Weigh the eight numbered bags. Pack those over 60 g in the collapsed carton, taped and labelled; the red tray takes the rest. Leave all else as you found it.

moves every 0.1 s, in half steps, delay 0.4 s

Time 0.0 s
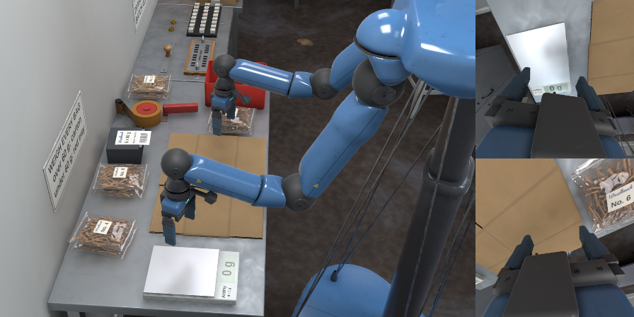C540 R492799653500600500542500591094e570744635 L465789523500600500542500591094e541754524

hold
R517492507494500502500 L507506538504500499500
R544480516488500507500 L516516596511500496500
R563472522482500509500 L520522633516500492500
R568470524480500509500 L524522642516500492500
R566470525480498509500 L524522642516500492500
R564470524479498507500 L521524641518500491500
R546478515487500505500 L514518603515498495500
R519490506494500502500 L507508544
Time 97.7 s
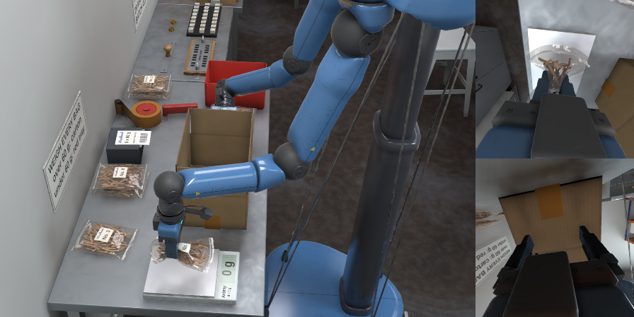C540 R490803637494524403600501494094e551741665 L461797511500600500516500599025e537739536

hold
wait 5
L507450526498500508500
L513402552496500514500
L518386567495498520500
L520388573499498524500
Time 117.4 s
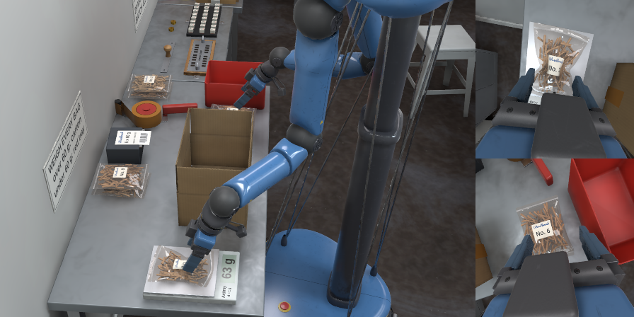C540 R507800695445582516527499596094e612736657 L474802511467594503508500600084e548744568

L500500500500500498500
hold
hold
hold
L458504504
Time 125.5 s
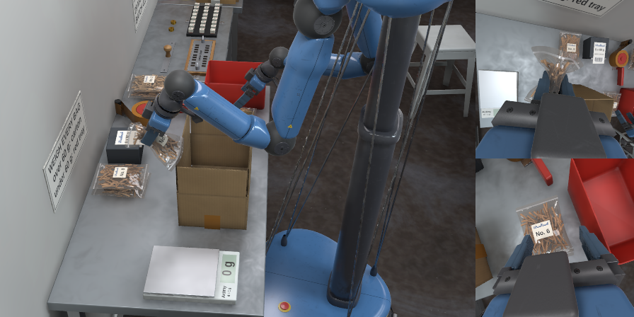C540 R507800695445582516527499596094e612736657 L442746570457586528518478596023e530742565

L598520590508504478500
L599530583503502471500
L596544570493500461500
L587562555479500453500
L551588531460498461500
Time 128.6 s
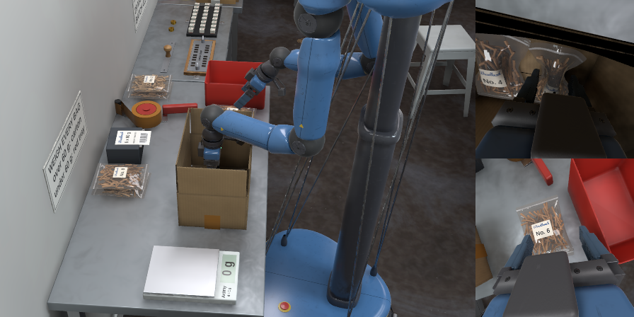C540 R507800695445582516527499596094e612736657 L484818610499600500507500600060e549744566

hold
hold
hold
hold
hold
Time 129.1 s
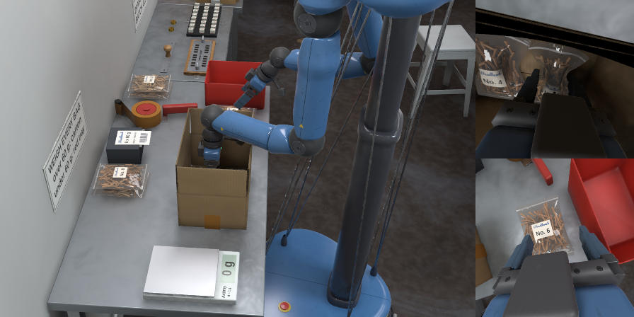C540 R507800695445582516527499596094e612736657 L484818610499600500507500600060e549744566

hold
hold
L502460498500500498510
L502418498
L498398500
L500398500
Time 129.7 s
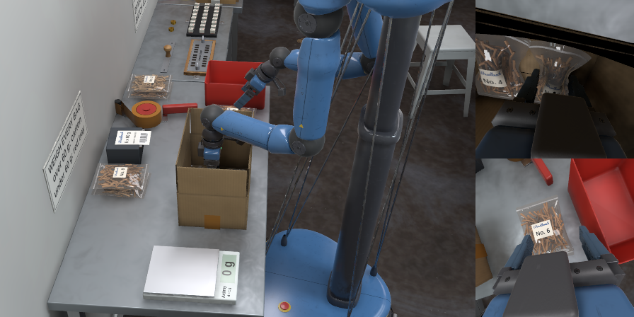C540 R507800695445582516527499596094e612736657 L484818610499600500507500600060e549744566

L502398500506500501500
L500398502515500503524
L500396500532500506500
L500392500550500509500
L500390500563500511500
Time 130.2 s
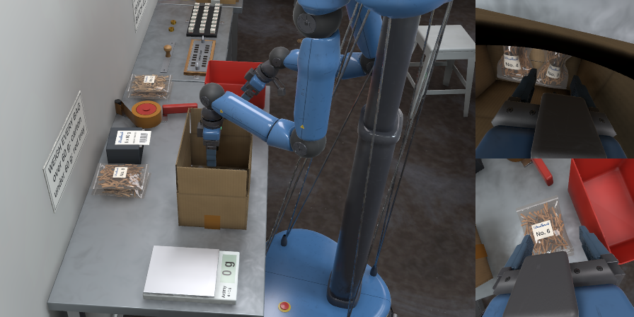C540 R507800695445582516527499596094e612736657 L484795610500600501507499600070e550744565

R500496502500500498500 L503392506563500513500
R499482518497500492500 L509410547539502513500
R495466538493500485500 L513434595512502510500
R486462547493500485500 L518456621497502507500
R481464550494500489500 L523470626495502505500
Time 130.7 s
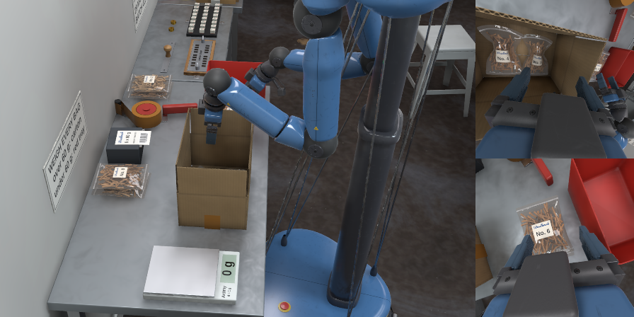C540 R507800695445582516526499596094e612736657 L484766610492591541509460591094e558743563

R480470555495500495500 L529494625492502503500
R484474558 L536518619488502502500
R489478561501500504500 L541544610484504499500
R491484563503500506500 L539564601480504493500
R494488564503500508500 L531580592476502490500
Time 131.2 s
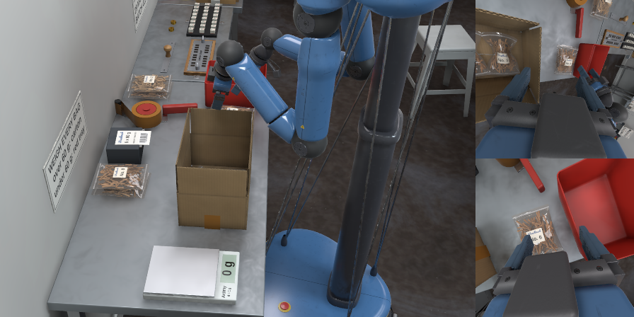C540 R504791706453588511526502596094e601740657 L489753637486587548514454588094e551744565

R496490566503502508500 L523590589472502491500
R498494565503502508500 L514590587468502490500
R499494563505500507500 L508584586468502490500
R502496557505500505500 L502570577472502491500
R503496548505500503500 L498556567477502494500
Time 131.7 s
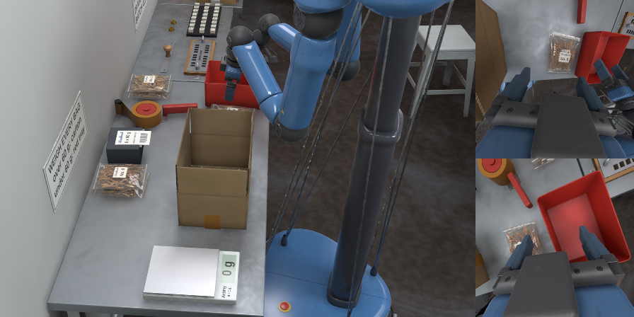C540 R501786723449585512526502596094e588743660 L498768665491595530514472595094e540743580

R503496540503500504500 L495546562481502495500
R503498526 L497528541489502496500
L499510514496500499500
hold
hold
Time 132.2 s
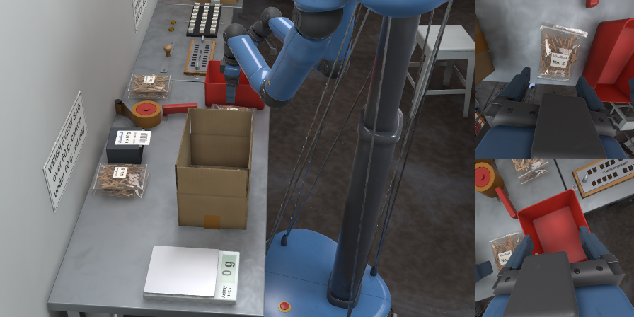C540 R501785739445582515526500596094e581744665 L500788686499600504515497599094e531733607

hold
hold
L498542498
L497582494
L498588490
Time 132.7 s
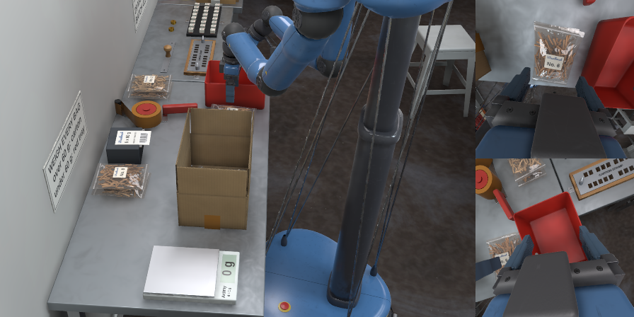C540 R501785741445582515526500596094e579744667 L499791690500600500515500599094e528728615

L499576494
L499566496
L500552498
L502530500
L502510500500500500490
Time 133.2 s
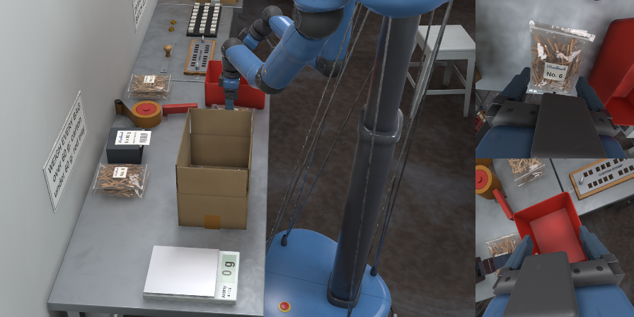C540 R501785741445582515526500596094e579744667 L499806688500600500515500599094e528728616

L500502498500500500490
L500502498500500500490
hold
L500500500500500500490
L500500500500500500490
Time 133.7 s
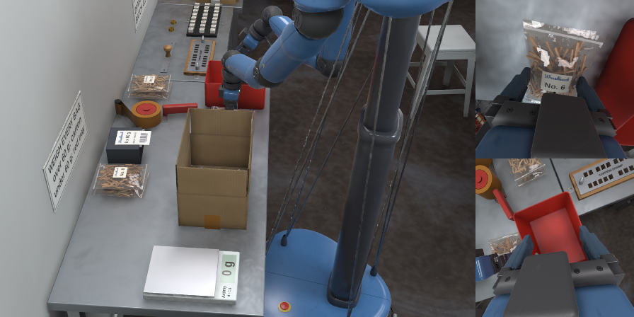C540 R501785741445582515526500596094e579744667 L499815688500600500515500599094e526724620

L500502500500500500490
L502502500500500500490
L500500500500500500490
L500500498500500500490
L500500500500500500490
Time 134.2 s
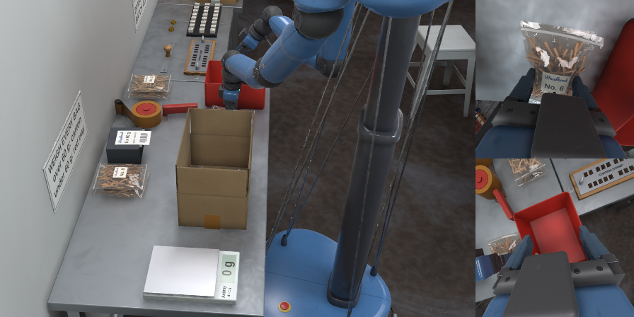C540 R501785741445582515526500596094e579744667 L499816688500600500515500599073e526724620

L500500500500500500490
L500500500500500500490
L500500500500500500490
L500500500500500500490
L500500500500500500490
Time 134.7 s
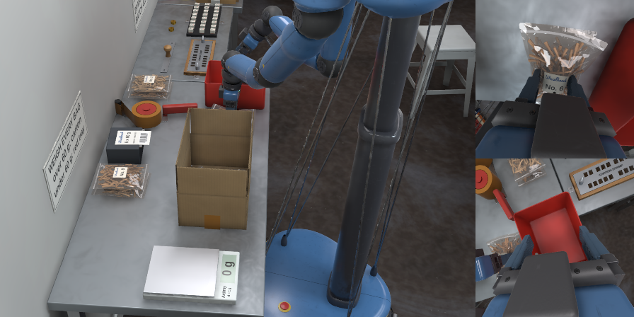C540 R501785741445582515526500596094e579744667 L499816688500600500515500599049e526724620

L500502498500500500490
hold
L500500500500500500497
hold
L504478501
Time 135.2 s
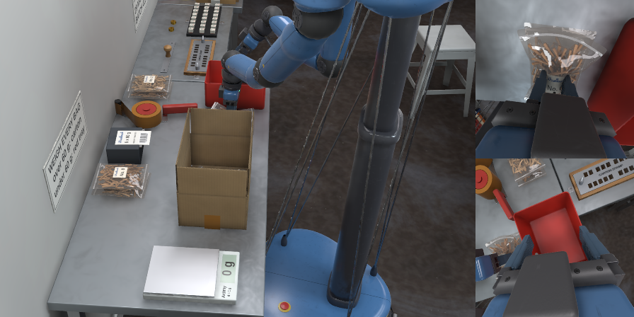C540 R501785741445582515526500596094e579744667 L499816688500600500515500599030e526724620

L510440498
L516412497
L518402497
L516422497
L508462499
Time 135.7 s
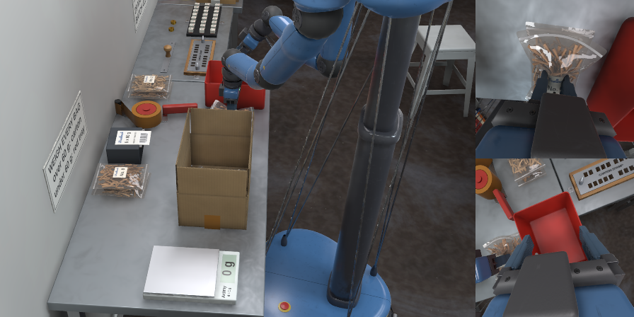C540 R501785741445582515526500596094e579744667 L500812688500600500515500599028e527725619

hold
hold
hold
hold
hold
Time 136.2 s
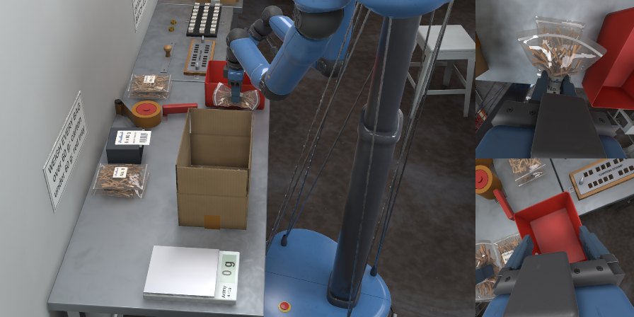C540 R501785741445582515526500596094e579744667 L503794687500600500515500599028e530731612

hold
hold
hold
hold
hold
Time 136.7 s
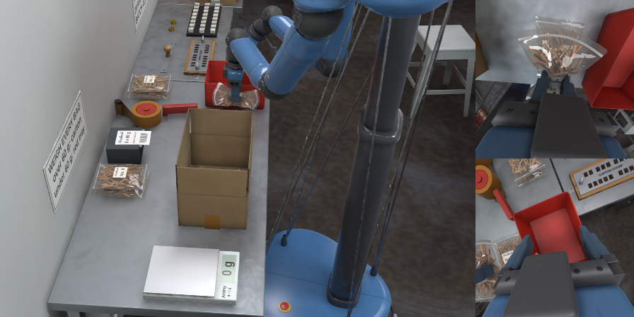C540 R501785741445582515526500596094e579744667 L503794688500600500515500599028e530730613

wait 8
L471458477507500503500
L442418452513500506500
L433406435516500507500
L434408429516500509500
L437412424514500512500
L438416420513500514500
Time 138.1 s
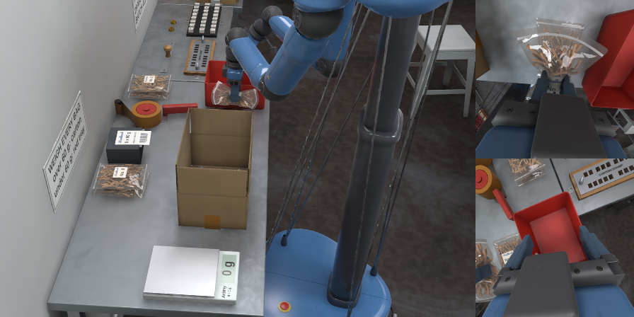C540 R501785741445582515526500596094e579744667 L500791686499600502515498599028e530732610

L441422413513500516500
L442426407511500516500
L447432400508498519500
L450438393506498519500
L453446387504498520500
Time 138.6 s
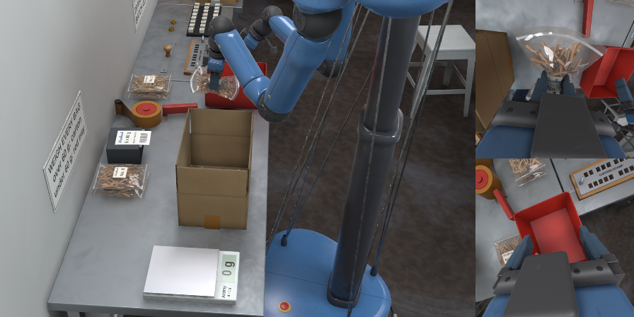C540 R501785741445582515526500596094e579744667 L483766667490598517516485598028e529738594

L455452380502496520500
L461462377500494520500
L467470374495494519500
L472478369491492518500
L475484366489490516500
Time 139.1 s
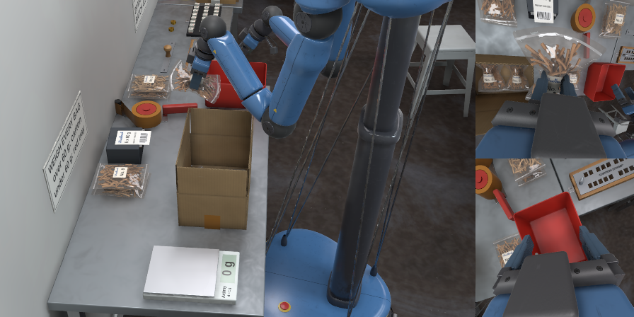C540 R501785741445582515526500596094e579744667 L468749639473593525518480596028e532742581

L479494364486490515500
L483502363482492511500
L489512364481490508500
L493520363480490504500
L497528364477492498500
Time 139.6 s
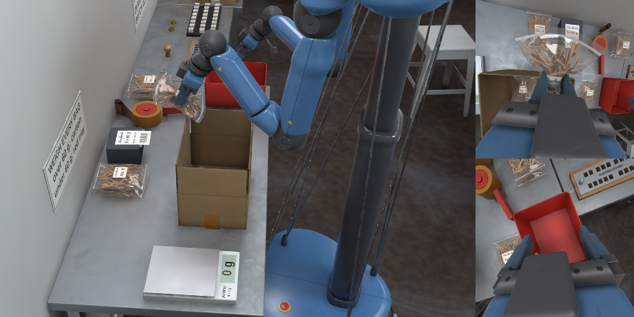C540 R501785741445582515526500596094e579744667 L460741604456588519515486598028e539744571

L502536365479492494500
L504544369480494489500
L509552372481494487500
L512562378487494482500
L515570383490496479500
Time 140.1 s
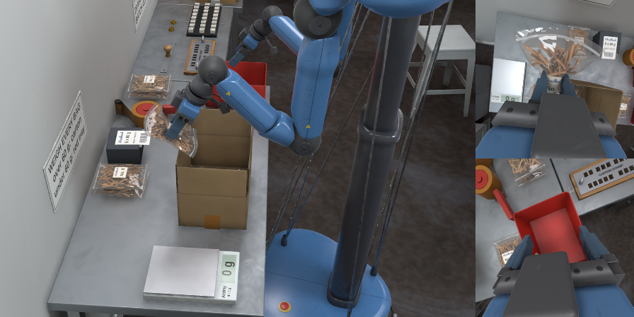C540 R501785741445582515526500596094e579744667 L457745568451587501508503600028e547744567

L517580391493498475500
L518588399499498472500
L518598411507498470500
L519608427511500470500
L517618450515500469500
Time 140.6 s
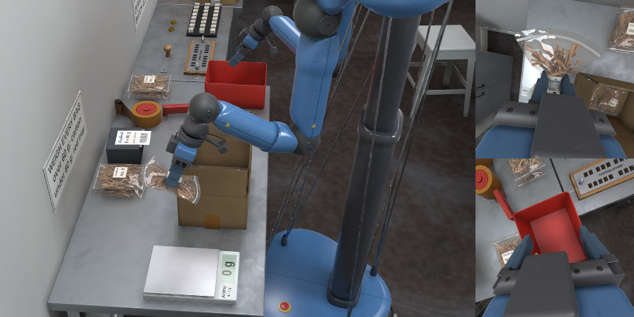C540 R501785741445582515526500596094e579744667 L459760534464592488505515599028e546744567

L515622469519500468500
L510604486512500479500
L503578495
L502568500
L502560502498500500538
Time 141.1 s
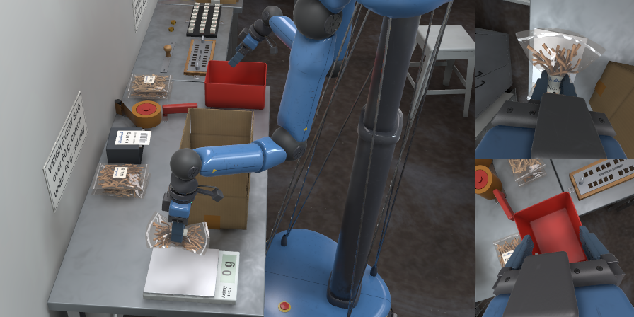C540 R501785741445582515526500596094e579744667 L464788513491599495508506599028e535743560

L500536502
L498512500
hold
hold
hold
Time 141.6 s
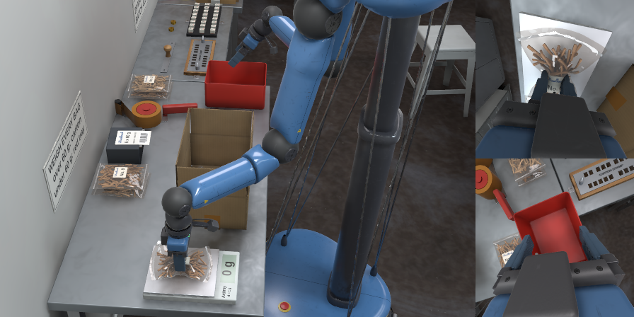C540 R501785741445582515526500596094e579744667 L465811511500600500508500600028e530742556

hold
hold
L502494500
L500474500
L506454499500500500528
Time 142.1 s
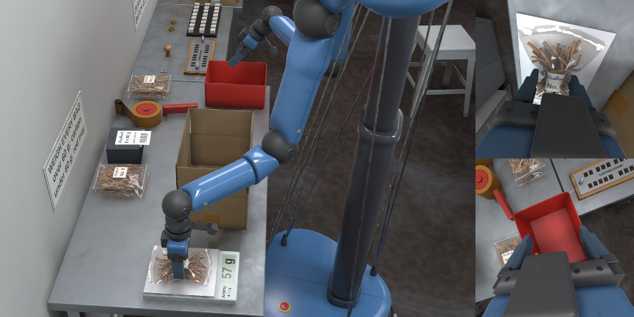C540 R501785741445582515526500596094e579744667 L465813511500600500508500600066e530742556

L540448497
L579456496
L607478495
L613496493
L575502496
